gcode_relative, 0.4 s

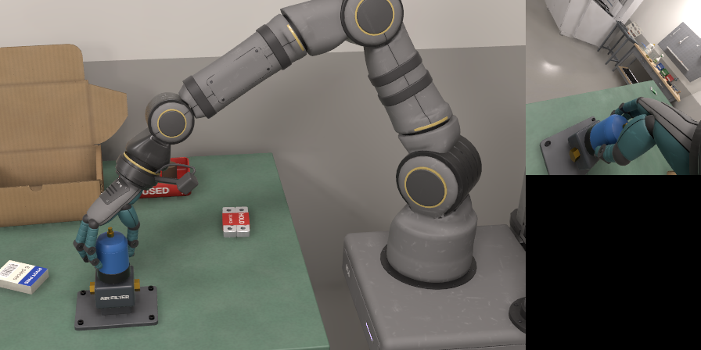R 545 39 97, -1 -1 -100, 93 37 -2, 37, tips 13 14 105, 21 63 105, 4 64 105. Base. Camera 461 1103 808, -11 -87 -48, -99 12 1

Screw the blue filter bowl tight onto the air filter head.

G91 G1 X0.8 Y0.0 Z0.6 A0.0 B-0.1 C-36.1 S22.5
